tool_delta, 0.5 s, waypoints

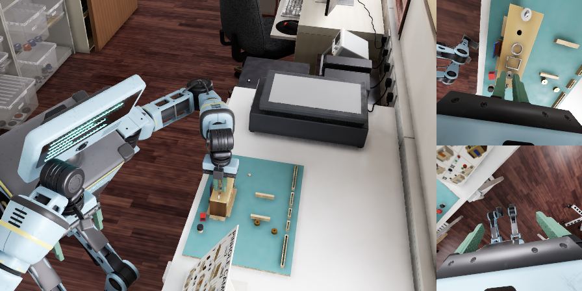R -326 924 732, 0 100 0, -62 0 -79, 110. L 22 1140 1127, 0 100 0, 98 0 -21, 15. Base. Camera 1257, 1 65 76, 100 -1 0

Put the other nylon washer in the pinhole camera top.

R500500500 L467501486500500500494
